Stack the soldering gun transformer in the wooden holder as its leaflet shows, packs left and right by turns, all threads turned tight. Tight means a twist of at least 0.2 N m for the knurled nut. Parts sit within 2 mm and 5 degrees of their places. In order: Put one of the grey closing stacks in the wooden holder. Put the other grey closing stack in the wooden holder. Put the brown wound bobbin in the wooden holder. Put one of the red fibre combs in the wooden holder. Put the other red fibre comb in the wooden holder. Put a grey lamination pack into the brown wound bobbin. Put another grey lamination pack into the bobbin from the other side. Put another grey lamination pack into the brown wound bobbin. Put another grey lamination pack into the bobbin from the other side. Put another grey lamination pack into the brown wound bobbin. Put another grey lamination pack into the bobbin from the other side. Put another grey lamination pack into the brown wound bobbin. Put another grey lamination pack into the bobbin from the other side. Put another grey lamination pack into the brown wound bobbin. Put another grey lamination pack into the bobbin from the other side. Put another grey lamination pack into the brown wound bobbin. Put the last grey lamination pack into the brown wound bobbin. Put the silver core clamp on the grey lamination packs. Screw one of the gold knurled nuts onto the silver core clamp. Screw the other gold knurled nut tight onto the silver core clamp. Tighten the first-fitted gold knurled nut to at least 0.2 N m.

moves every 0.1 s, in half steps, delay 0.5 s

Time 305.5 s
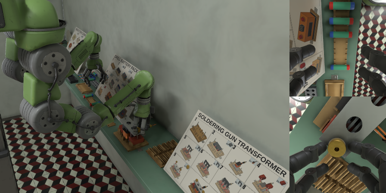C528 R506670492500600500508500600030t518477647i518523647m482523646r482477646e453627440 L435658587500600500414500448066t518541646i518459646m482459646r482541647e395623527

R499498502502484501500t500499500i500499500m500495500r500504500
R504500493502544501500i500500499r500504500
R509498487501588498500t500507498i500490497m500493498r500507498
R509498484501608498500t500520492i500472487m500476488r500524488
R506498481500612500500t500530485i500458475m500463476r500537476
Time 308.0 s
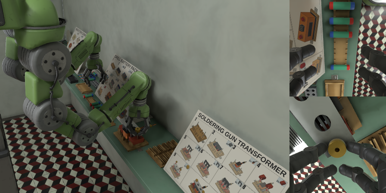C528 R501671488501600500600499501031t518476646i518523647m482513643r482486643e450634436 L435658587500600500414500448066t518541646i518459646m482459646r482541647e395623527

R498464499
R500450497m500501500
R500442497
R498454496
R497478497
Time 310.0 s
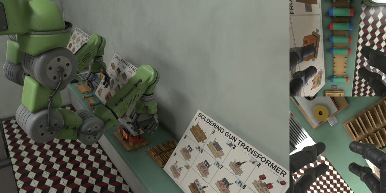C528 R511659472500600501600500502033t519475647i518525646m482525646r482475646e458624423 L444657572500600501414500448066t518541646i518459646m482459646r482541647e404623513

hold
hold
hold
hold
hold
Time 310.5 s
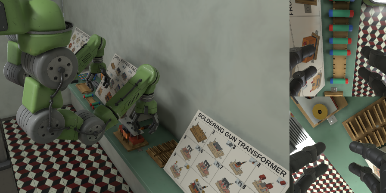C528 R508658476501600499600499502033t519475647i518525646m482525646r482475646e458624424 L442658575500600500415500448066t518541646i518459646m482459646r482541647e403623513

R507502482500480500500t500499500i500501500m500501500r500499500
R523508456500458500500e496490480 Le502502501
R537514434500440500500r500499500
R543516421500428500500m500501500
R546518418500422500500
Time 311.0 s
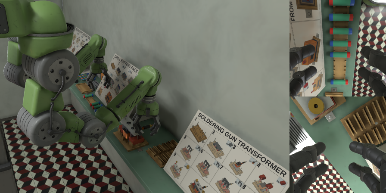C528 R510658474500600500600500502033t519475647i518525646m482525646r482475646e458624423 L443658573500600500415500448066t518541646i518459646m482459646r482541647e404623513

R546516420498420499500
R546516420498418499500
R544516419498420499500
R546516418498420499500
R544516416498420499500
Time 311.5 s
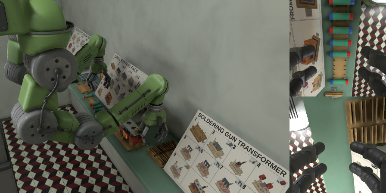C528 R519662457500600501583500555035t518474647i518526647m482526647r482474646e458622417 L443657573500600500415500448066t518541646i518459646m482459646r482541647e404623513

R546516418498420499500
R544516419498418499500
R544516419498418499500
R546516420498420499500
R546516420498420499500
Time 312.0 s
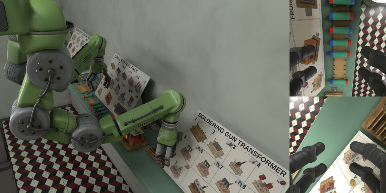C528 R532667436500600500523500597035t518474647i518526647m482526647r482474646e460620412 L443658574500600500415500448066t518541646i518459646m482459646r482541647e404623513

R544516419498420499500
R544516419498420499500
R546516420498420499500
R546516420498418499500
R544516419498418499500
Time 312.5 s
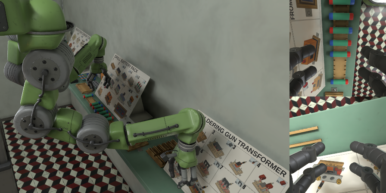C528 R545672414500600500450500586035t518474647i518526647m482526647r482474646e468617408 L443658573500600500415500448066t518541646i518459646m482459646r482541647e404623513

R544516419498420499500
R546514420500420497500
R546514420500418497500
R543514423498422499500
R537512437498434499500
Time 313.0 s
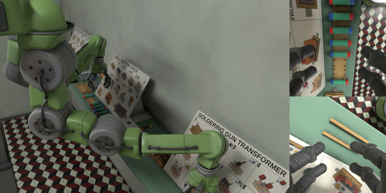C528 R558677392500600500404500528035t518474647i518526647m482526647r482474646e481612401 L443658573500600500415500448066t518541646i518459646m482459646r482541647e404623513

R529508451498448499500e536490473
R515502473498472499500e519502487
hold
hold
hold
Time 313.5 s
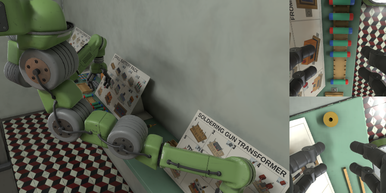C528 R570681371499600500409500458035t518474647i518526647m482526647r482474646e496605391 L443657573500600500415500448066t518541646i518459646m482459646r482541647e404623513

hold
hold
hold
R497500503
hold
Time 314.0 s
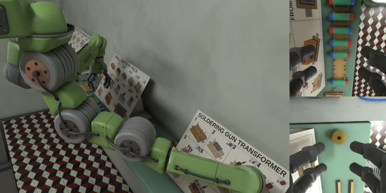C528 R572682368500600500415500448035t518474647i518526647m482526647r482474646e499606389 L443658573500600500415500448066t518541646i518459646m482459646r482541647e404623513

R497498500
hold
hold
R497516495501498498500e500518497
R495536490e502528494
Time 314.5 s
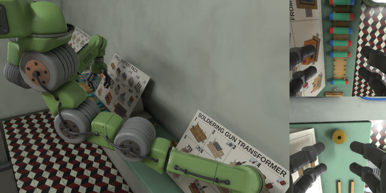C528 R572682368500600500415500448035t518474647i518526647m482526647r482474646e499606389 L443657573500600500414500448066t518541646i518459646m482459646r482541647e404623513

R495542493e504526495
R500534497t500503500i500497500m500497500r500502500
R500520500t500508500i500492500m500492500r500508500
Rt500506500i500494500m500494500r500506500
Rt500504498i500494498m500494498r500507498
Rt500507497i500489496m500489496r500511496
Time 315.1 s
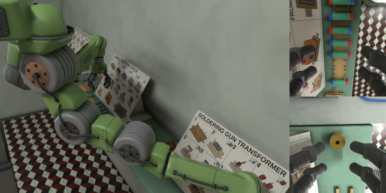C528 R572688367500600500415500447035t518474647i518526647m482526647r482474646e499610388 L443657573500600501415500448066t518541646i518459646m482459646r482541647e404623513

R497498500t500509497i500486496m500487496r500513496
Ri500488496r500509497
Rt500509498
Rt500509497i500488496
Rr500501500
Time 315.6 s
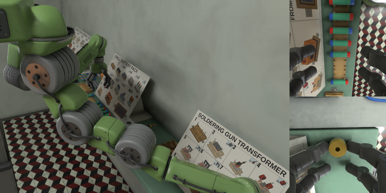C528 R572691367500600500415500447022t518481646i518519646m482517645r482484645e499611388 L443657573500600500415500448066t518541646i518459646m482459646r482541647e404623513

hold
hold
hold
R497496500
hold
hold
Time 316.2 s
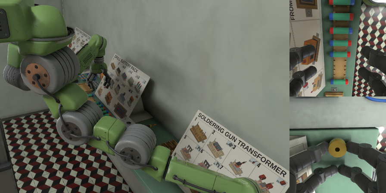C528 R572691367500600500415500447020t519482646i518518646m482507642r482492642e499611388 L443657573500600500415500448066t518541646i518459646m482459646r482541647e404623513

hold
R496482502
R496464502
R496436502
R495414503500498500500
R490400515500492500500
R482402532499486502500
R471416554499476502500
R461436575500466503500
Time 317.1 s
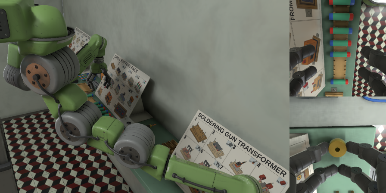C528 R572686367501600500415501447020t519482646i518518646m482507642r482492642e498609388 L443657573500600500415500448066t518541646i518459646m482459646r482541647e404623513

R454462590500460503500
R451482595502456501500
R448494598502454501500
R450498600500454503500e454512537
R451500598500454503500
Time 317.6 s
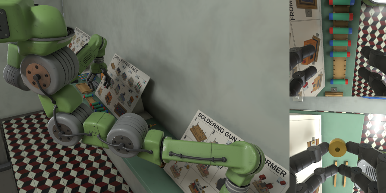C528 R567663375501600500423501436020t519482646i518518646m482507642r482493642e490603395 L443657573500600500415500448066t518541646i518459646m482459646r482541647e404623513

R451500598502454501500
R448500598502454501500
R448500598502454501500
R450500597500454503500
R450500597500454503500
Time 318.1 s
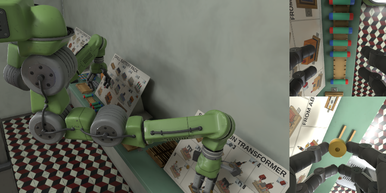C528 R554659401501600499455500411020t519482646i518518646m482507642r482493642e476606405 L443658573500600500415500448066t518541646i518459646m482459646r482541647e404623513

R450500597502454501500
R450500597502456501500
R448500596502456501500
R447498594500454500500
R445500593502454501500
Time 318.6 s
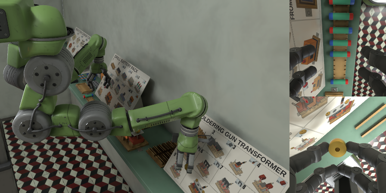C528 R541659428500600499497499400020t519482646i518518646m482507642r482493642e466607412 L443658573500600500415500448066t518541646i518459646m482459646r482541647e404623513

R442500590502456501500
R441500589502456501500
R438498586502456501500
R436498585502456501500
R433498585503454500500
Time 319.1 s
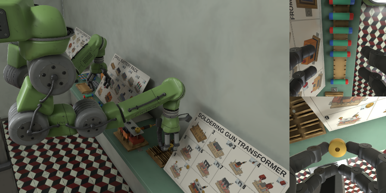C528 R527659454501600499539498408020t519482646i518518646m482507642r482492642e461608418 L443658574500600500415500448066t518541646i518459646m482459646r482541647e404623513

R433498585502454501500
R435498584502456501500
R433500582502456501500
R433500582502456501500
R433504582502456501500
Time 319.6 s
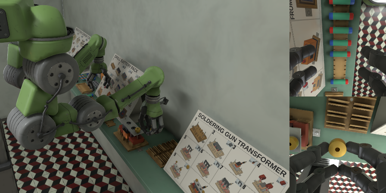C528 R511659478500600498573499432020t519482646i518518646m482507642r482493642e458608424 L443658574500600500415500448066t518541646i518459646m482459646r482541647e404623513

R437512578502458501500
R452524561503466500500
R467532540504478501500
R484524518503490503500
hold
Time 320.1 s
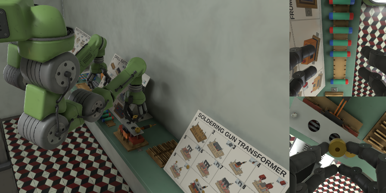C528 R492659502500600498595499468020t519482646i518518646m482507642r482493642e456606436 L443658574500600500415500448066t518541646i518459646m482459646r482541647e404623513

hold
hold
R500498497501500498500
hold
R503500497500500500500
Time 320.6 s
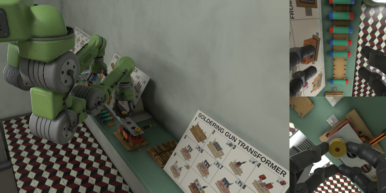C528 R483665514500600499600500490020t519482646i518518646m482507642r482492642e455608443 L443658574500600500415500448066t518541646i518459646m482459646r482541647e404623513

R505502497
R507502498
R504500498498500499500
hold
hold
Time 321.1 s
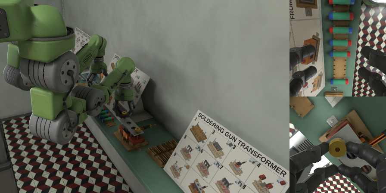C528 R483665514500600499600500490020t519482646i518518646m482507642r482492642e455608442 L443658574500600500415500448066t518541646i518459646m482459646r482541647e404623513

hold
hold
R500500494
hold
hold
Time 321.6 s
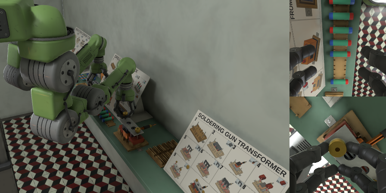C528 R484666514501600498600499490020t519482646i518518646m482507642r482493642e455608443 L443658574500600500415500448066t518541646i518459646m482459646r482541647e404623513

R500498497
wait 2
R500504497
R500510497500502503500
R501512498
R501512498499500502500
hold
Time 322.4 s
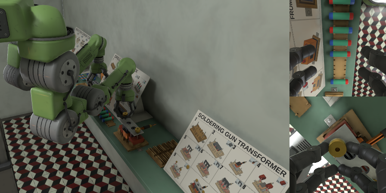C528 R484666514501600498600499490020t519482646i518518646m482507642r482493642e455608443 L443658574500600500415500448066t518541646i518459646m482459646r482541647e404623513

hold
R500498497
hold
R498498499501508498500
R493498499504550498500
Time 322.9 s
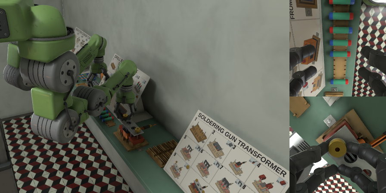C528 R484669514499600497599501490020t519482646i518518646m482507642r482493642e456609444 L443658574500600500415500448066t518541646i518459646m482459646r482541647e404623513

R486498501504592498500
R485498505503612500500
R485498508501618498500
R489498512500618500500
R491498513500618500500
R495498514500618500500
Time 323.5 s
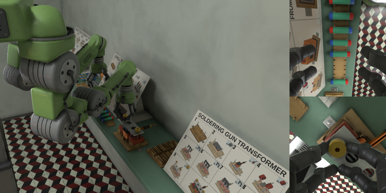C528 R483669514499600499594500465021t518482646i518518646m482507642r482492642e455611443 L443658574500600500415500448066t518541646i518459646m482459646r482541647e404623513

R500498516500618500500
R504498514500616500500
R507498514500616500500
R511498512500618500500
R513498509500618500500
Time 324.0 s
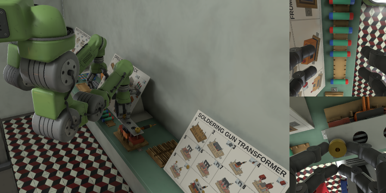C528 R480669518500600500512500401021t518482646i518519646m482507642r482492642e455616446 L443658574500600500415500448066t518541646i518459646m482459646r482541647e404623513

R514498505500616500500
R517498502500616500500
R518498497500618500500
R517498493500618500500
R516498490500616500500
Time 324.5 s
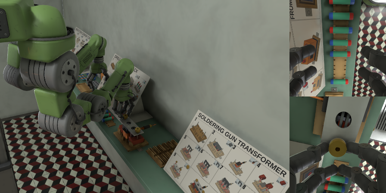C528 R482669522500600500417500444021t518482646i518519646m482507642r482492642e457619450 L443658574500600500414500448066t518541646i518459646m482459646r482541647e404623513

R513500488500616500500
R510500485500618500500
R507498483500618500500
R504498480500616500500
R502498480500616500500
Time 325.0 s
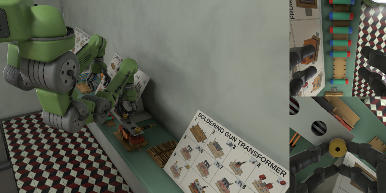C528 R487669522499600500412499548021t518482646i518519646m482507642r482492642e459623452 L443658574500600500415500448066t518541646i518459646m482459646r482541647e404623513

R496498480499618502500
R493498481499618502500e498510490
R490498484500618500500e495508490
R488500487500610500500t500507498i500491497
R492500491500570500500t500503499i500497499
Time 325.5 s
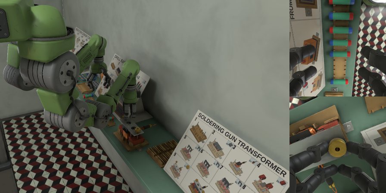C528 R489670518500600501502499600021t518482646i518518646m482507642r482492642e460628449 L443658574500600500415500448066t518541646i518459646m482459646r482541647e404623513

R497498495t500499500i500501500m500501500r500499500
Rt500499500i500502500m500502500r500498500
R500500497500500500500t500498500i500502500m500503500r500497500
Rt500498500i500502500m500503500r500497500
Rt500498500i500502500
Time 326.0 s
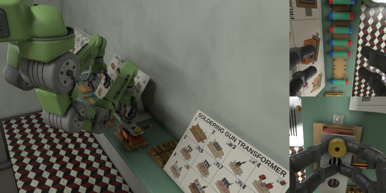C528 R487670514500600501587500549021t518481646i518518646m482507642r482492642e458631447 L443658574500600500415500448066t518541646i518459646m482459646r482541647e404623513

R500498497500492500500m500504501r500496501
R506496502500450500500m500508503r500492503
R510496506500406500500i500501500m500510503r500491503
R511498512500384500500m500508503r500492503
R508498515500380500500m500505501
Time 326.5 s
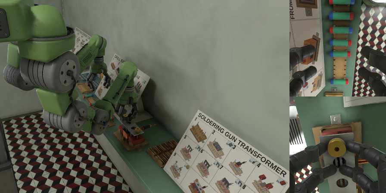C528 R487670514500600500589500545027t518478646i518521646m482510642r482490642e458631446 L443658574500600500414500448066t518541646i518459646m482459646r482541647e404623513

R504498514503380500500m500503501r500497501
R501498514503380500500
R495498514500382500500
R492498515500380500500r500499500
R487498512501380498500m500501500
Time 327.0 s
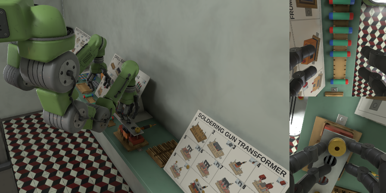C528 R489669517500600500539500592029t518477646i518523646m482520646r482480646e460627449 L443658574500600500415500448066t518541646i518459646m482459646r482541647e404623513

R484498510503382500500
R482498505500382500500
R483498501500380500500
R481498497502380501500
R481498494503380500500
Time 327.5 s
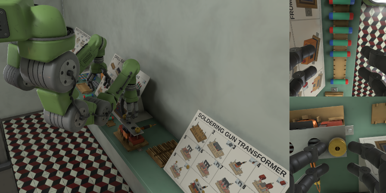C528 R488669521499600500434500575029t518477646i518523646m482522646r482478646e459623452 L443658574500600500415500448066t518541646i518459646m482459646r482541647e404623513

R482500490501380498500
R485498487500382500500
R488498484500382500500
R490498481500380500500
R494500479500380500500
